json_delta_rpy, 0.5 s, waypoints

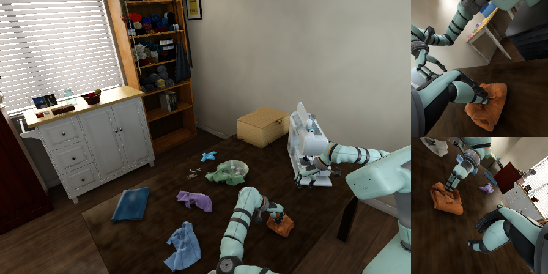R 549 -160 132, 0 -1 -100, 71 71 0, 25, tips 13 21 104, 18 59 105, 4 58 105. L 527 31 56, -7 -16 -99, 37 91 -17, 0, tips 12 -33 106, 19 -44 106, 4 -46 106. Base. Camera 84 600 845, 77 -44 -47, -54 -84 -8

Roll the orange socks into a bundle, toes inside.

{"right": {"position": {"x": 0.0, "y": 0.1, "z": 0.0}, "thumb": {"thumb_x": -0.1, "thumb_y": 0.1, "thumb_z": 0.0}, "index": {"index_x": 0.0, "index_y": -0.1, "index_z": 0.0}, "middle": {"middle_x": 0.0, "middle_y": 0.1, "middle_z": 0.0}}, "left": {"position": {"x": 0.0, "y": 0.1, "z": 0.1}, "grip": 0.23, "thumb": {"thumb_x": 0.2, "thumb_y": 9.9, "thumb_z": -2.0}, "index": {"index_x": -1.4, "index_y": -11.0, "index_z": -0.6}, "middle": {"middle_x": -0.2, "middle_y": -8.9, "middle_z": -1.0}}, "base": {"forward": 0.1, "left": 0.0, "turn_left": 0.0}}
